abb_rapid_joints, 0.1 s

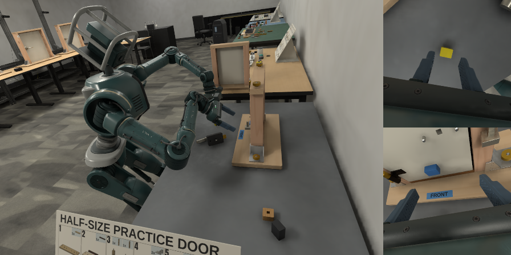R joints 59 29 -64 115 16 -95 81, 544 -105 879, 79 -7 -61, -20 -97 -16, 110. L joints 107 39 -120 99 105 -54 -16, 493 137 813, 9 -25 -96, -93 -37 0, 44. Torso joints 277. Base. Camera 377 -1032 1378, -2 88 -48, 99 -5 -14
T_ROB_R: MoveAbsJ [58.6,29.1,-64.0,115.3,16.5,-94.7,81.1], vmax, fine, tool0;
T_ROB_R: g_MoveTo 110.0;
T_ROB_L: MoveAbsJ [106.7,38.7,-119.8,98.9,105.3,-54.5,-15.8], vmax, fine, tool0;
T_ROB_L: g_MoveTo 44.1;
Set_torso [277.3];
Set_base [0.0,0.0,0.0];

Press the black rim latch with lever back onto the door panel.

T_ROB_R: MoveAbsJ [62.1,30.0,-64.6,114.3,27.4,-95.0,67.7], vmax, fine, tool0;
